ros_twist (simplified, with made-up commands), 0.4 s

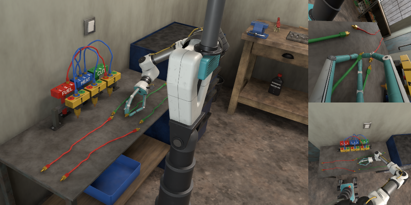R 416 -255 18, -5 86 -50, 84 31 44, 12, tips 0 -12 199, 13 7 197, -9 7 199. Base. Camera -289 876 929, 38 -76 -53, -87 -49 8

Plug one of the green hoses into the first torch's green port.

twist: {linear: {x: 0.002, y: 0.001, z: 0.004}, angular: {x: 0.00, y: 0.00, z: 0.00}}
gripper: {position: 0.000}
thumb: {thumb_x: 0.000, thumb_y: 0.015, thumb_z: -0.003}
index: {index_x: -0.017, index_y: -0.008, index_z: -0.006}
middle: {middle_x: 0.016, middle_y: -0.014, middle_z: -0.007}
cmd_vel: {linear: {x: 0.000, y: 0.000}, angular: {z: 0.000}}
